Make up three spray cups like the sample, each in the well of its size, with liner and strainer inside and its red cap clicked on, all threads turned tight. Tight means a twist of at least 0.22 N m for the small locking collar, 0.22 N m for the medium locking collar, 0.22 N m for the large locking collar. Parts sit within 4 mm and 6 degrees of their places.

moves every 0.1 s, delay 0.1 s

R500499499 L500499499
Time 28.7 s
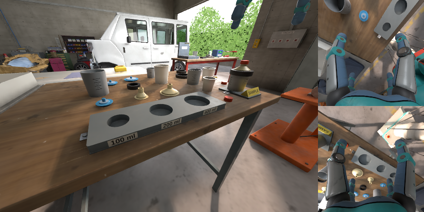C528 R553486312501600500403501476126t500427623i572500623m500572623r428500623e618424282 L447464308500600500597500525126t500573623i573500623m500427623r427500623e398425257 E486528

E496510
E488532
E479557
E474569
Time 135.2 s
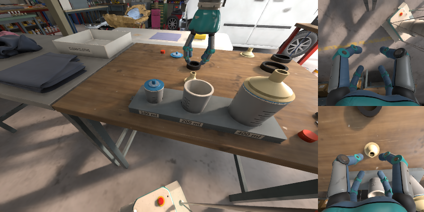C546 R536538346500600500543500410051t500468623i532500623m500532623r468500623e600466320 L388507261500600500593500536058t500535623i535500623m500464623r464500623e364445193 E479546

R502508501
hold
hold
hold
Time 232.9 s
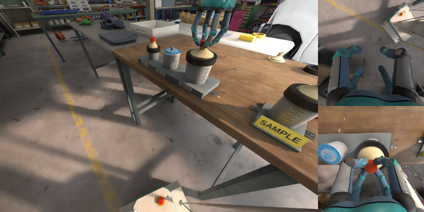C546 R538525344499600501490501400021t500483621i517500622m500517622r483500622e605478317 L388506261500600500593500536058t500535623i535500623m500464623r464500623e364445194 E479546

R501510500
R501504500
R501498500
R501497500
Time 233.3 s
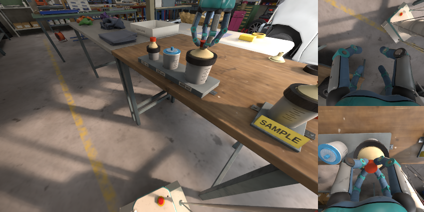C546 R538525344499600500490500400021t500483621i517500622m500517622r483500622e605478317 L388507261500600500593500536058t500535623i535500623m500464623r464500623e364445194 E479546

hold
hold
R500497499t500521487i469500478m500469478r532500478
Rt500508496i488500494m500488494r512500494
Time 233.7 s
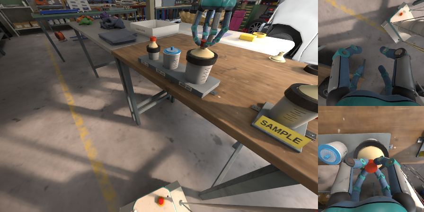C546 R538524344500600500490500400021t500483621i517500622m500517622r483500622e605477317 L388506261500600500593500536058t500535623i535500623m500464623r464500623e364445194 E479546

R500497499t500499500i501500500m500501500r499500500
R500497499t500498500i501500500m500502500r498500500
R500495499t500497500i502500500m500502500r498500500
R501493499t500497500i503500500m500503500r497500500
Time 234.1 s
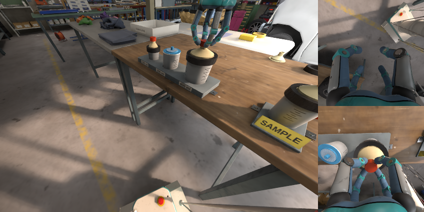C546 R538524344500600500490500400027t500480622i520500623m500520623r480500623e605477317 L388506261500600500593500536058t500535623i535500623m500464623r464500623e364445194 E479546

R503486500t500488501i513500500m500512500r488500500
R509480501t500490501r488500500
R527478504i509500500r491500500
R546481506t500497500
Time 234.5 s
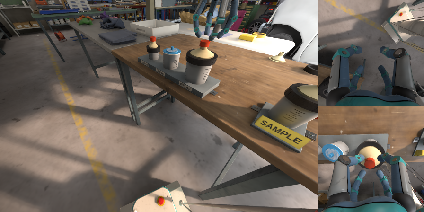C546 R541518344500600500490500400046t500470623i530500623m500530623r470500623e606475316 L388506261500600500593500536058t500535623i535500623m500464623r464500623e364445194 E479546

R557488508
R558495509501500500500
R552499508
R544499506500500499500
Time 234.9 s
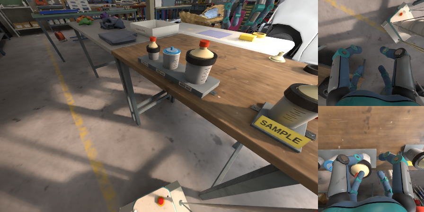C546 R564514348499600500490500400051t500468623i532500623m500532623r468500623e621468307 L388506261500600500593500536058t500535623i535500623m500464623r464500623e364445194 E479546

R532499505
R522499503
R511499502
hold
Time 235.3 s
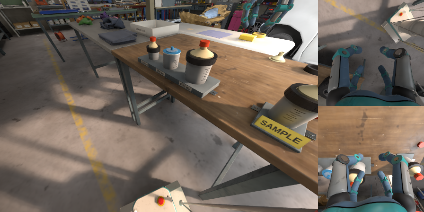C546 R577514350500600500490500400051t500468623i532500623m500532623r468500623e629463300 L388506261500600500593500536058t500535623i535500623m500464623r464500623e364445194 E479546

hold
R500499499
B501500499
B506500493
B515500480
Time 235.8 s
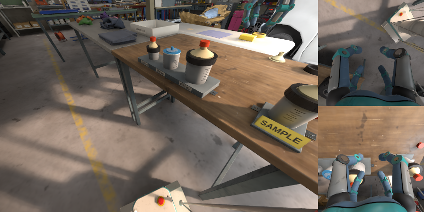C546 R577514350500600500490500400051t500468623i532500623m500532623r468500623e629463299 L388506261500600500593500536058t500535623i535500623m500464623r464500623e364445194 E479546

R500500501 B526499464
L500500503 B537498450
R501500501 L501499503 B546497439
B553496431
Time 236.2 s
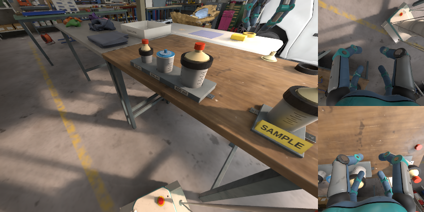C546 R577514350500600500490500400051t500468623i532500623m500532623r468500623e629463300 L388506261500600500593500536058t500535623i535500623m500464623r464500623e364445194 E479546

L500499502 B557495428
R501500501 B559494429
B558492434
B554491443
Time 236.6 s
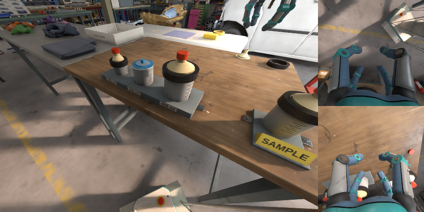C546 R578514350500600500490500400051t500468623i532500623m500532623r468500623e629463299 L388506262500600500593500536058t500535623i535500623m500464623r464500623e364445194 E479546

B549490458
B541488471
R500498499 L501499498 B533487483
R499498499 L500498496 B522486496
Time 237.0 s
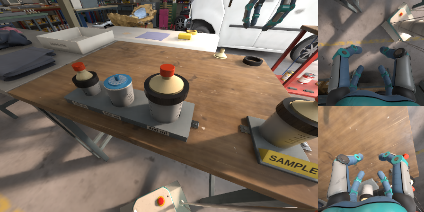C546 R578514350500600500490500400051t500468623i532500623m500532623r468500623e629463299 L388506262500600500593500536058t500535623i535500623m500464623r464500623e364445194 E479546

B512485511
B512485527
B523486538
R499500503 L500500502 B536488558
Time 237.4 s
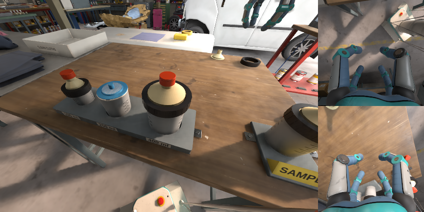C546 R577514350500600500490500400051t500468623i532500623m500532623r468500623e629463300 L388506261500600500593500536058t500535623i535500623m500464623r464500623e364445194 E479546

R495502507 L497502505 B544489574
B543489576
B534490567
B520492547
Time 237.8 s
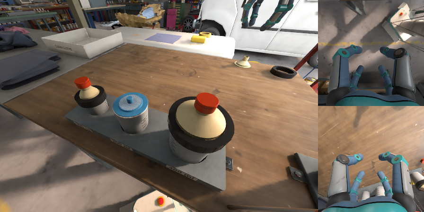C546 R577514350500600500490500400051t500468623i532500623m500532623r468500623e629463299 L388507261500600500593500536058t500535623i535500623m500464623r464500623e365444192 E479546

R502497496
hold
R503498496 L502498499
hold
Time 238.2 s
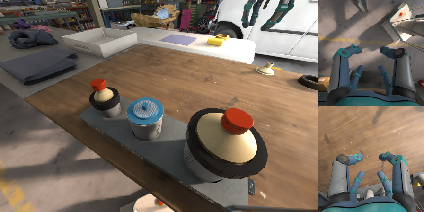C546 R577514350500600500490500400051t500468623i532500623m500532623r468500623e629463300 L388506261500600500593500536058t500535623i535500623m500464623r464500623e364445193 E479546

hold
R499498500
hold
hold
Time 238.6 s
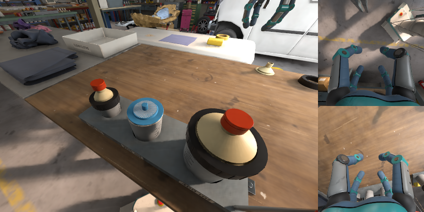C546 R577514350500600500490500400051t500468623i532500623m500532623r468500623e629463299 L388506261500600500593500536058t500535623i535500623m500464623r464500623e364445194 E479546

hold
R508502502 B500500500
R517505505
R529508508
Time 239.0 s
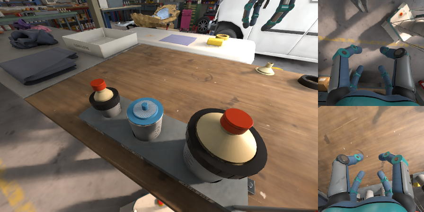C546 R578514350500600500490500400051t500468623i532500623m500532623r468500623e629463299 L388506261500600500593500536058t500535623i535500623m500464623r464500623e364445193 E479546

R539512512
R549516517
R555519519
R559521519
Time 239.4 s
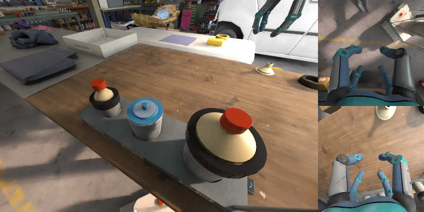C546 R594520356500600500490500400051t500468623i532500623m500532623r468500623e633462295 L388506261500600500593500536058t500535623i535500623m500464623r464500623e364445194 E479546

R557523519
R552525517
R543526514
R530525510
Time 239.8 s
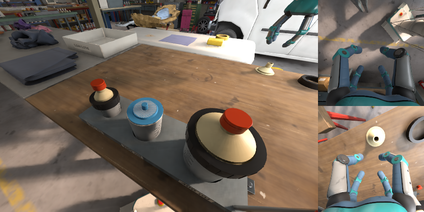C546 R618530364500600499490499400051t500468623i532500623m500532623r468500623e633466294 L388506261500600500593500536058t500535623i535500623m500464623r464500623e364445194 E479546

R518523505
R508516502
R502509500
R500503500501500500500
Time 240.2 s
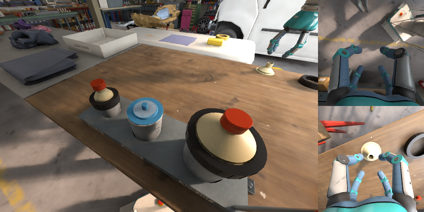C546 R627540367500600499490499400051t500468623i532500623m500532623r468500623e632472296 L388506261500600500593500536058t500535623i535500623m500464623r464500623e364445194 E479546

hold
hold
hold
R500511499t500503500i497500500m500497500r504500500
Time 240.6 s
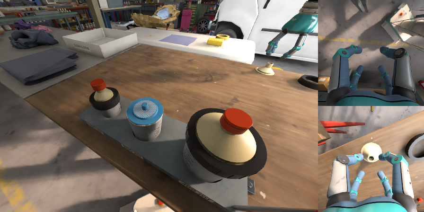C546 R627541367500600500490500400051t500468623i532500623m500532623r468500623e632473296 L388506261500600500593500536058t500535623i535500623m500464623r464500623e364445194 E479546

R500523499t500511500i489500500m500489500r512500500
R500525500t500511500i489500500
R501518500t500511500i488500500m500489500r512500500
R500510499t500511500i488500500m500489500r512500500
